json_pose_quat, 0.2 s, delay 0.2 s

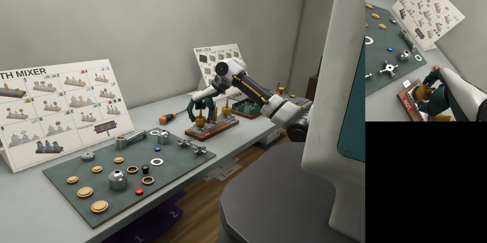R 540 -343 69, 0 -1 -100, 93 37 -1, 41, tips 15 19 124, 24 75 125, 6 74 125, -10 40 63, -22 39 59. Base. Camera 6 358 434, 61 -69 -39, -74 -67 2
{"arm": {"position": [0.540, -0.343, 0.069], "rotation": [0.004, 0.560, 0.829, -0.006], "gripper": 0.041, "thumb": [0.015, 0.019, 0.124], "index": [0.024, 0.075, 0.125], "middle": [0.006, 0.074, 0.125], "ring": [-0.010, 0.040, 0.063], "little": [-0.022, 0.039, 0.059]}, "base": [0.000, 0.000, 0.000]}

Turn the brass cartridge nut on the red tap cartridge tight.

{"arm": {"position": [0.541, -0.343, 0.069], "rotation": [-0.002, 0.264, 0.964, -0.001], "gripper": 0.032, "thumb": [0.015, 0.024, 0.124], "index": [0.024, 0.071, 0.125], "middle": [0.006, 0.069, 0.125], "ring": [-0.010, 0.040, 0.066], "little": [-0.021, 0.039, 0.059]}}
